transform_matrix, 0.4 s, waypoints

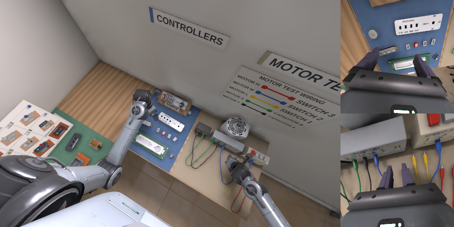R 426 -291 78, 47 -3 -88, -5 -100 0, 25. L 421 274 180, 3 -6 -100, -37 -93 5, 94. Base. Camera 209 26 959, 32 17 -93, 47 -88 0
right matrix: 0.881 -0.053 0.471 0.426 -0.046 -0.999 -0.025 -0.291 0.472 0.001 -0.882 0.078; gripper: 0.025
left matrix: 0.928 -0.371 0.026 0.421 -0.369 -0.928 -0.059 0.274 0.046 0.045 -0.998 0.180; gripper: 0.094
base: 0.000 0.000 0.000

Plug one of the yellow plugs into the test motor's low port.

right matrix: 0.867 -0.067 0.494 0.411 -0.058 -0.998 -0.035 -0.350 0.495 0.002 -0.869 0.077
left matrix: 0.928 -0.371 0.026 0.421 -0.369 -0.928 -0.059 0.273 0.046 0.045 -0.998 0.180
